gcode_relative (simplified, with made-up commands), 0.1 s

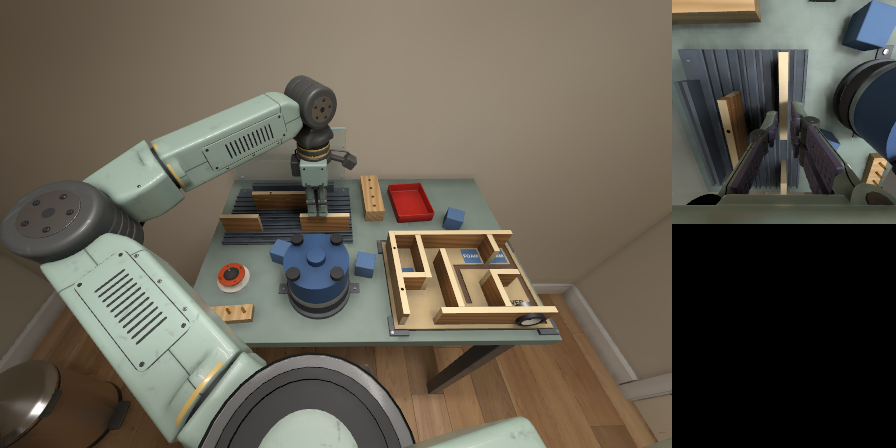R 678 -83 97, 0 0 -100, -97 23 0, 17. Base. Head -14 49. Camera 232 -19 542, 64 -16 -75, -24 -97 0

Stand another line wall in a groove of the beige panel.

G91 G1 X0.0 Y0.0 Z-5.0
